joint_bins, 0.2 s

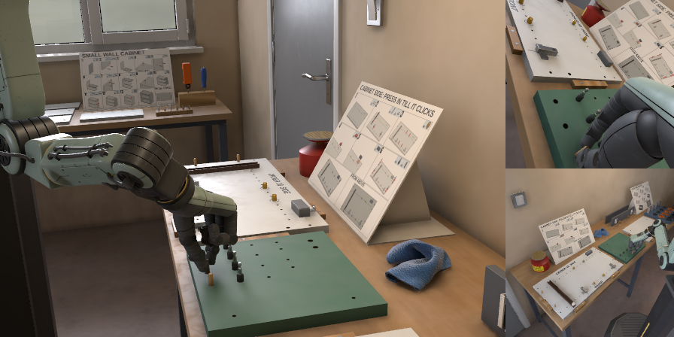R joints 8 0 102 42 -102 -86, 441 85 28, 0 8 -100, 6 100 8, 0, tips 19 46 148, 22 68 150, 8 52 81, -13 49 72. Torso joints 733. Base. Camera 1021 -616 457, -54 79 -28, 83 55 -4

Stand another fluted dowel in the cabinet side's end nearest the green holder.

128 129 139 130 119 137 0 128 128 128 128 128 128 128 128 127 128 128 127 128 128 128 128
